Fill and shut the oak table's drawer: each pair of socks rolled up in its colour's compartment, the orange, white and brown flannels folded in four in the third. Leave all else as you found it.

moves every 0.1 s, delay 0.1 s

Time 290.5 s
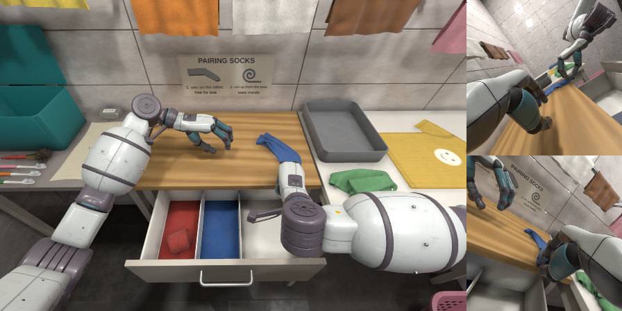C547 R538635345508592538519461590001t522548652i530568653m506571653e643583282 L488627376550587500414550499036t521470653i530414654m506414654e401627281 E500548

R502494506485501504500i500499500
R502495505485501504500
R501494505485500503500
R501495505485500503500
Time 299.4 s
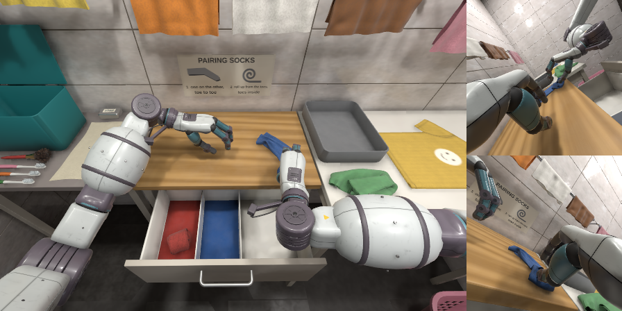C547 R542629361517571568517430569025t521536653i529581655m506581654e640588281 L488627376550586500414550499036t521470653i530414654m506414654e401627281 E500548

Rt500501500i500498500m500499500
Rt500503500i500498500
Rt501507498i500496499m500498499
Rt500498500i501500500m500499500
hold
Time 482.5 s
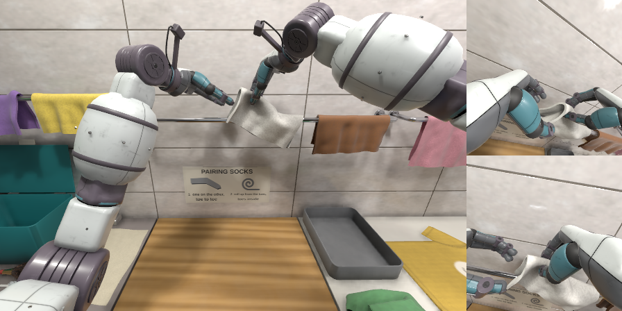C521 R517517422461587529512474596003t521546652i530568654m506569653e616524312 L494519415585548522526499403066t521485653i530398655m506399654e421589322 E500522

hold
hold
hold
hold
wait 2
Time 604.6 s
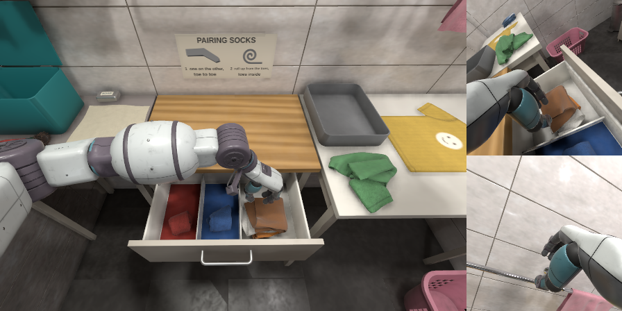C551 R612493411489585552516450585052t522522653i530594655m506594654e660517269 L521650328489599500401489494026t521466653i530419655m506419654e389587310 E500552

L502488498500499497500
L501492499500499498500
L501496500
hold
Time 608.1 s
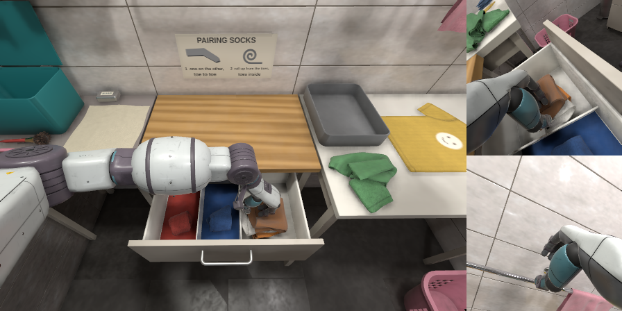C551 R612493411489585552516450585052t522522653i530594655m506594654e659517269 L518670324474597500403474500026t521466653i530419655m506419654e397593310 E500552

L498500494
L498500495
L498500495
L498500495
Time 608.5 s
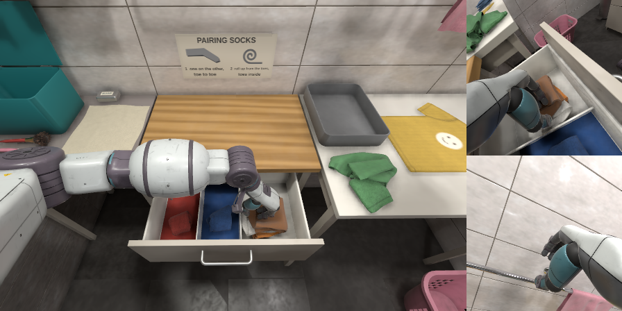C551 R612493411489585552516450585052t522522653i530594655m506594654e659517269 L518670323474597500403474500026t521466653i530419655m506419654e395593310 E500552

L498500495
L498499495
L498499495
L498500496
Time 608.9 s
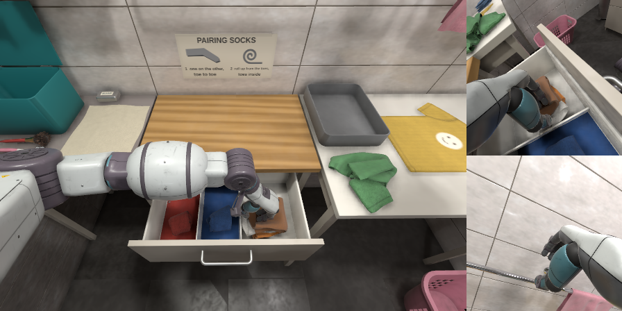C551 R612493411489585552516450585052t522522653i530594655m506594654e659517269 L517670320474597500403474500026t521466653i530419655m506419654e394593309 E500552

hold
L500500499
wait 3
L500500499e500497502
L499500498
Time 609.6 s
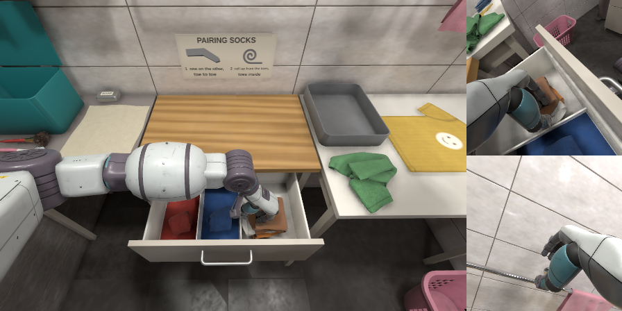C551 R612493411489585552516450585052t522522653i530594655m506594654e659517269 L517670320474597500403474500026t521466653i530419655m506419654e394593309 E500552

L499500496
L499501495
L499501495
L499500495
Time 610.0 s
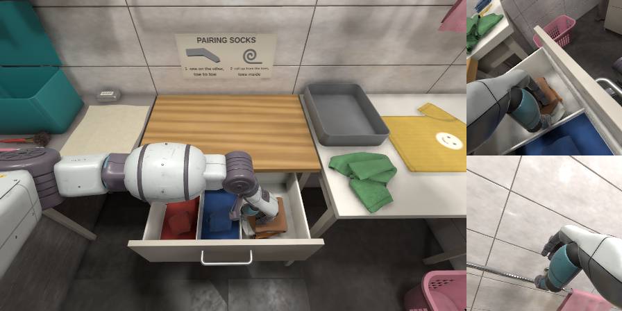C551 R612493411489585552516450585052t522522653i530594655m506594654e659517269 L516670318474597500403474500026t521466653i530419655m506419654e393593308 E500552

L499500496
L499500497
hold
hold
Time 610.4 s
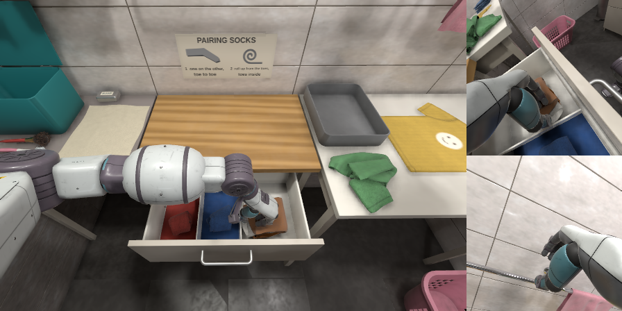C551 R612493411489585552516450585052t522522653i530594655m506594654e659517269 L516670316474597500403474500026t521466653i530419655m506419654e393593308 E500552

hold
L500496500
L500492500
L501487500
L501483501500499499500
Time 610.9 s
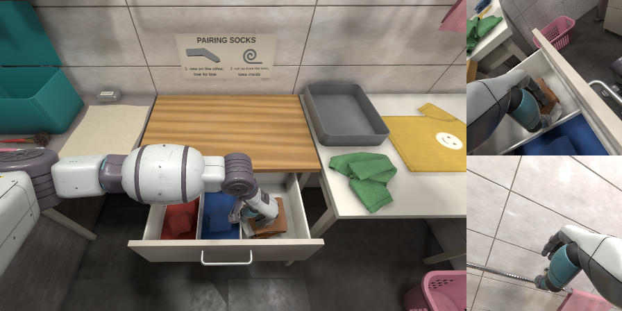C551 R612493411489585552516450585052t522522653i530594655m506594654e659517269 L516668316474597500403474500026t521466653i530419655m506419654e393592308 E500552

L501481502500498498500
L501482503500498497500
L501483503500497497500
L501482504500496496500
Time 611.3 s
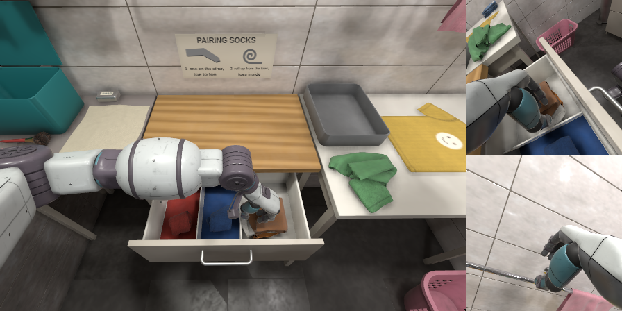C551 R612493411489585552516450585052t522522653i530594655m506594654e659517269 L517659318478598500403478496026t521466653i530419655m506419654e390590308 E500552

L501482504500496496500
L501482504500497495500e492493499
L502482505501497495500e492492499
L501482505501496496500
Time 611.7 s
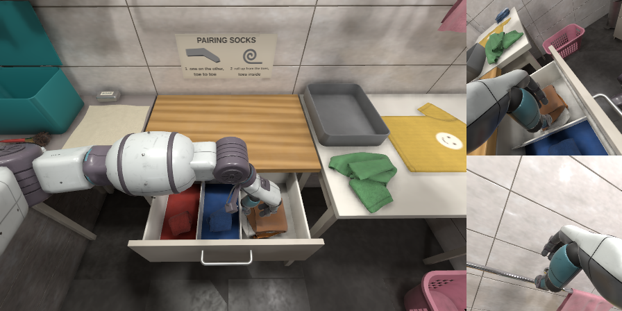C551 R612493410489585552516450585052t522522653i530594655m506594654e659517269 L517652319484599499402484492026t521466653i530419655m506419654e387587308 E500552

L501482504500496496500
L501482504500496496500
L502482504500496495500
L502483504501497495500
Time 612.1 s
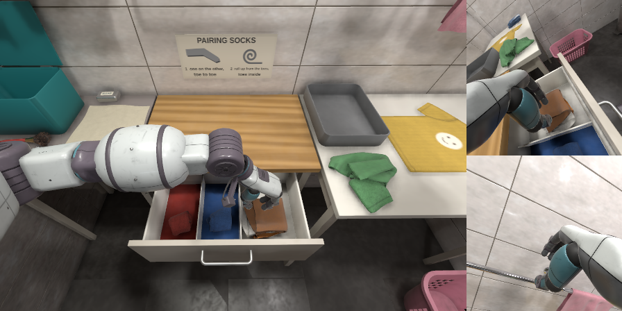C551 R612493411489585552516450585052t522522653i530594655m506594654e659517269 L518645321490599499402490486026t521466653i530419655m506419654e384586307 E500552

L501486503501497496500
L500490503500498498500
L500495502
hold
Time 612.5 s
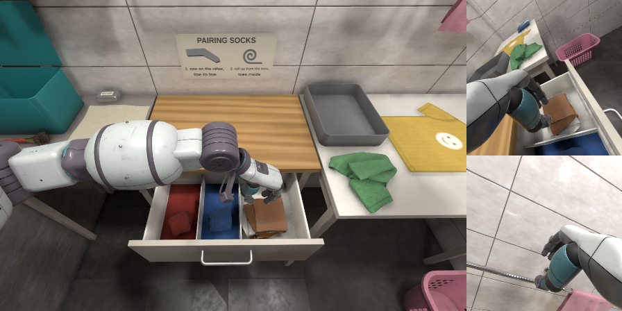C551 R612493411489585552516450585052t522522653i530594655m506594654e660517269 L519639322495600499402494483026t521466653i530419655m506419654e383585306 E500552

hold
hold
L500503500500499499500
L500507502501499498500
L500513503501498497500
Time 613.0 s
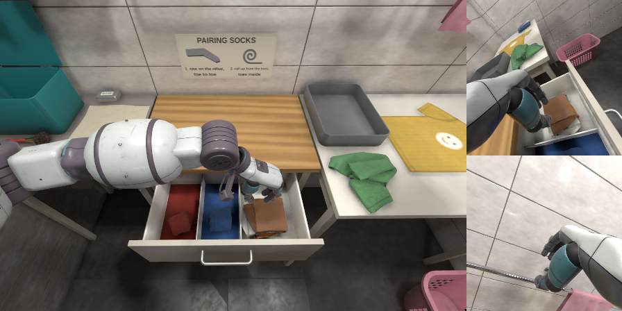C551 R612493411489585552516450585052t522522653i530594655m506594654e659517269 L519641323496600499402496482026t521466653i530419655m506419654e382586305 E500552

L500516504501498496500
L500518505501498495500
L500518505501498495500
L501518504501497496500
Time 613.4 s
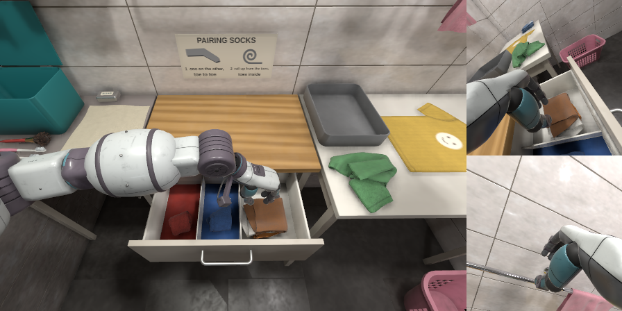C551 R612493411489585552516450585052t522522653i530594655m506594654e659517269 L519647324501600500402501479026t521466653i530419655m506419654e380591300 E500552

L501518505501497496500e496509491
L500518505501498495500
L500518505502498495500
L500518504502497496500
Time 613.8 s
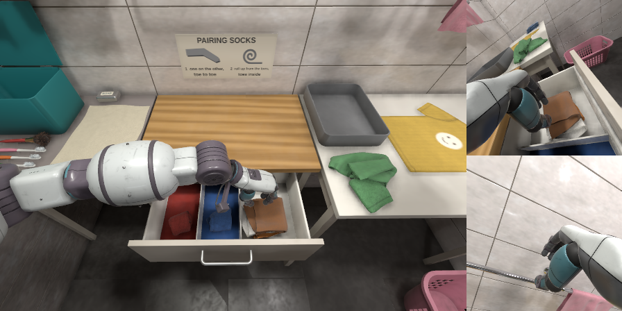C551 R612493411489585552516450585052t522522653i530594655m506594654e659517269 L520654326507600502403508476026t521466653i530419655m506419654e378595296 E500552

L500517504501497496500
L500514504501498496500
L500510503
L500506501
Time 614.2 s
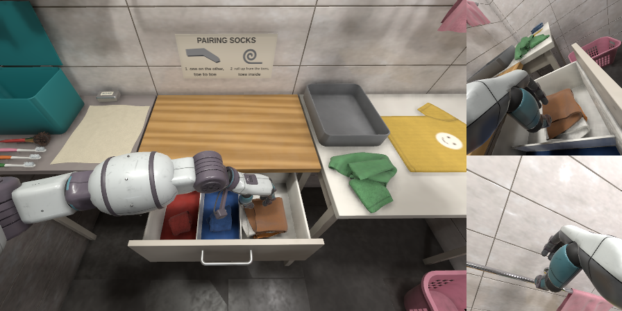C551 R612493411489585552516450585052t522522653i530594655m506594654e659517269 L520661328513599503405513473026t521466653i530419655m506419654e378599292 E500552

hold
hold
hold
L500501500500500499500
L500503501
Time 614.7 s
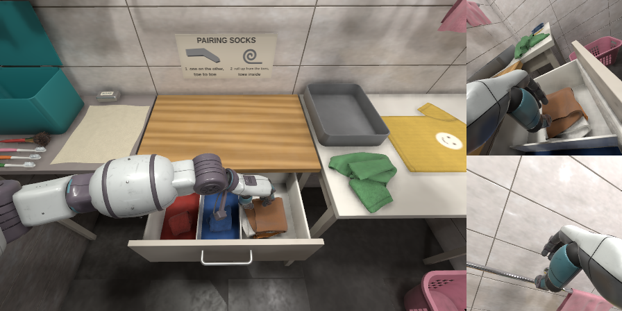C551 R612493411489585552516450585052t522522653i530594655m506594654e659517269 L520662328513599504405514473026t521466653i530419655m506419654e378600292 E500552

L500504501500499499500
L500505501
L500506501
L500506501501500499500
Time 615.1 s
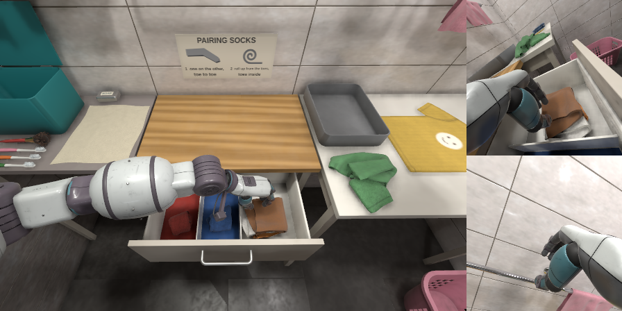C551 R612493411489585552516450585052t522522653i530594655m506594654e659517269 L520664329514599504405515472026t521466653i530419655m506419654e378601291 E500552

L500506501
L499506501
L500506501500499499500
L500506501
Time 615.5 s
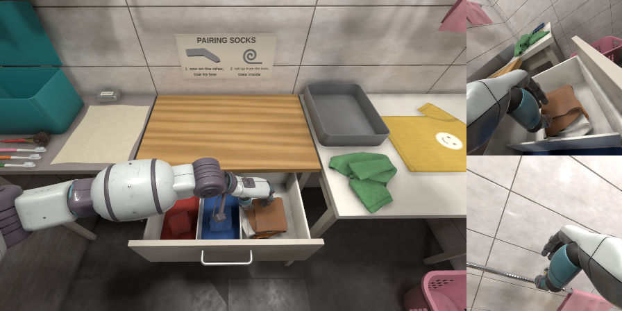C551 R612493411489585552516450585052t522522653i530594655m506594654e659517269 L520666329515599505405516472026t521466653i530419655m506419654e378602290 E500552

L500506501
L500505501500500499500
L500506500
L499506501501499499500
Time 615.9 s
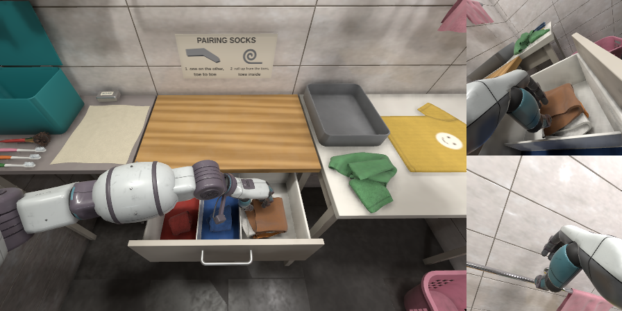C551 R612493411489585552516450585052t522522653i530594655m506594654e659517269 L520668330516599505406517471026t521466653i530419655m506419654e378603289 E500552

L500506501
L500506501
L500506501500500499500
L500506501
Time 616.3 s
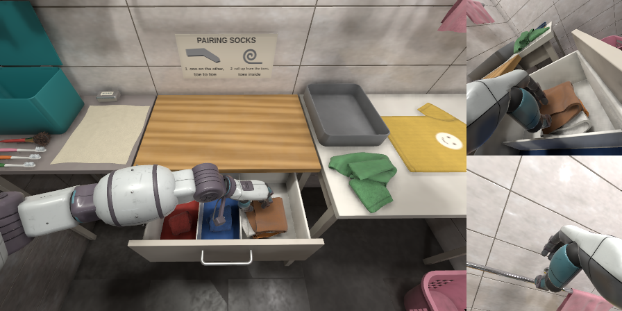C551 R612493411489585552516450585052t522522653i530594655m506594654e659517269 L520671330517598505406518471026t521466653i530419655m506419654e378604288 E500552

L500505501500499499500
L500505501
L499506501501499499500
L499506501
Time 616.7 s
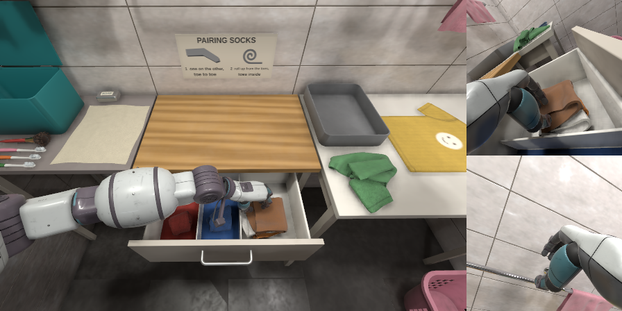C551 R612493411489585552516450585052t522522653i530594655m506594654e659517269 L520673330518598506407519470026t521466653i530419655m506419654e378606287 E500552

L500506501500500499500
L500505501500500499500
hold
hold
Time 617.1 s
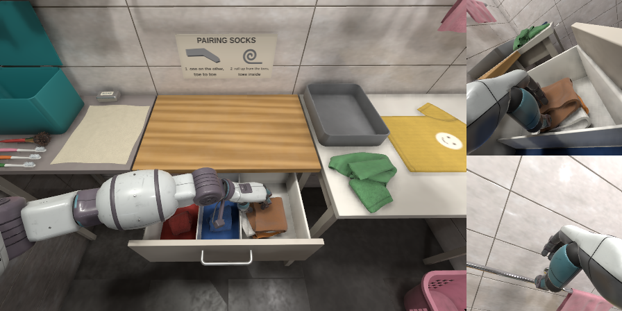C551 R612493411489585552516450585052t522522653i530594655m506594654e659517269 L520676331520598506407521470026t521465653i530419655m506419654e378606286 E500552

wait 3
Li501500500
hold
hold
L501500501500503500500t500498500i500503500m500503500
L501500501500506500500t500499500i499501500m500501500e501485516
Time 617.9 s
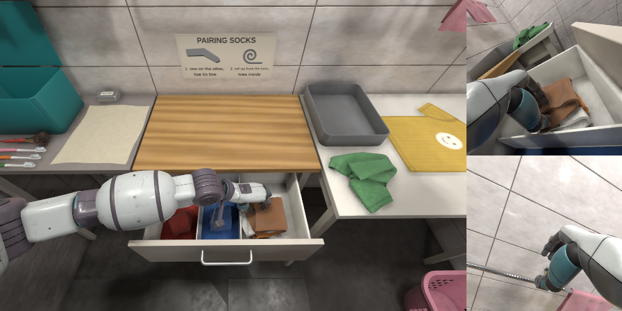C551 R612493411489585552516450585052t522522653i530594655m506594654e659517269 L520676331520598506407521470026t521465653i530419655m506419654e378606287 E500552

L501500502500508500500t500495499i499503499m500502499
L500501501500508500500t501492498i500505498m500503499
L501500501500508500500t501491498
L500500501499508500500i500504499
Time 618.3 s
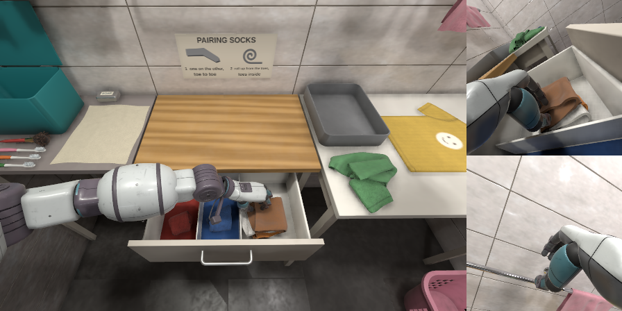C551 R612493410489585552516450585052t522522653i530594655m506594654e659517269 L520675331520598505404521480017t522460652i530423653m506422654e379598294 E500552

L500500501499508500500
L500500501500507500500i500502500
L501500500500504500500m500501500
Lt500498500i500502500
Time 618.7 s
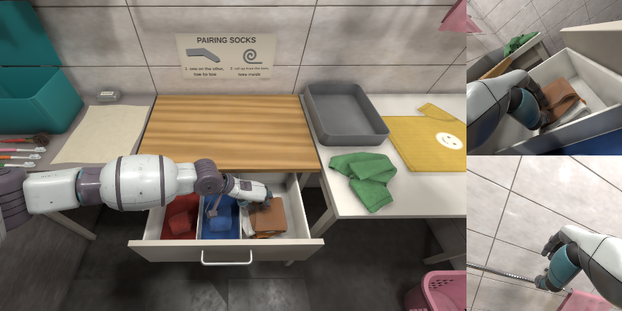C551 R612493410489585552516450585052t522522653i530594655m506594654e659517269 L520675331521598503403521491011t522456651i530426653m506424654e380594298 E500552

Lm500501500
Lt500498500i500502500m500502500
Lt500497500i500502500
Li500502500m500502500
Li500503500m500502500
Lt500497499
Lm500502499
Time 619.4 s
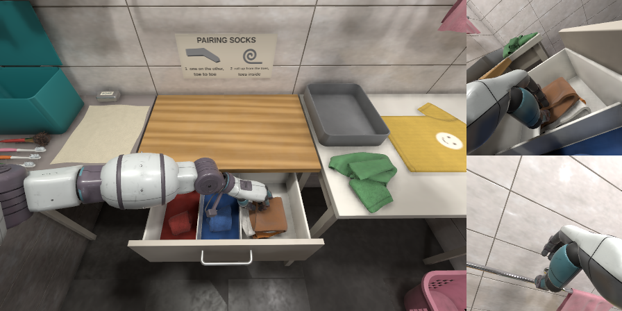C551 R612493410489585552516450585052t522522653i530594655m506594654e659517269 L520675331521598502403521491005t522453651i530429654m506427653e380594299 E500552

Lt500499500m500502500
Lt499501501i499500500m500501500
Lt499503501i500499500
L501500502
L501499503
L501498503i500499501
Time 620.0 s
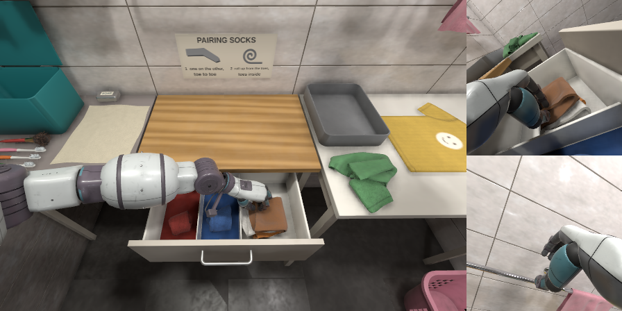C551 R612493410489585552516450585052t522522653i530594655m506594654e660517269 L521675332521598502403521491008t522456652i530428654m506428654e380593299 E500552

L500497503t500501501
L500497502
L500497502
L500497501t500499500m500500501
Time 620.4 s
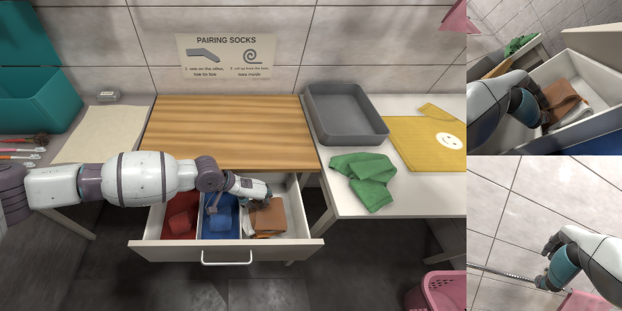C551 R612493410489585552516450585052t522522653i530594655m506594654e659517269 L521674333521598502403521491010t521458653i530427655m506428654e380593299 E500552

L500496502
Li500501500
Lm500501500
hold
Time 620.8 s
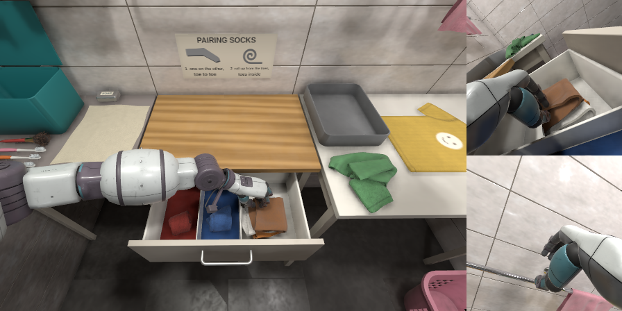C551 R612493410489585552516450585052t522522653i530594655m506594654e659517269 L521673333521598502403521491009t522457653i530428655m506428655e380592300 E500552

hold
Lt500499500m500501500
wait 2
L499500499500500501500i500501500
L498499499500500503500
L497499499499499503500t500499500
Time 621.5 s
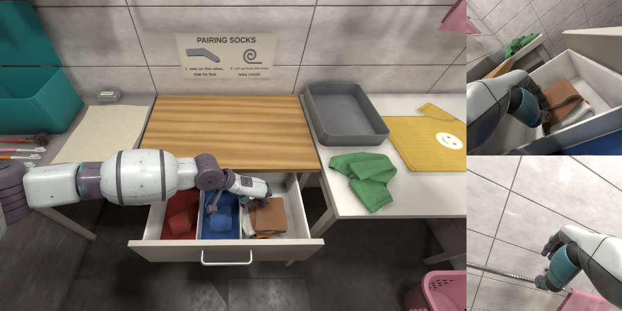C551 R612493410489585552516450585052t522522653i530594655m506594654e659517269 L520673333519598502402519491007t522456653i530429655m506429655e380592300 E500552

L498499498499499503500m500501500
L498499498500499503500
L498498498500500503500
L497498498500500504500t500501500i500499500m500499500
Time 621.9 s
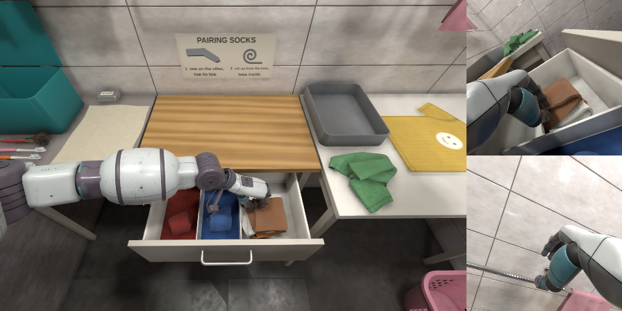C551 R612493410489585552516450585052t522522653i530594655m506594654e659517269 L519672332515599502402515489006t522455653i530429655m506430655e380592300 E500552

L498496499500499504500t500504500i500496500m500496500
L499495499499499503500t500505500i500494500m500494500e501494504
L498495499499499503500m500495500
L498495499500499503500
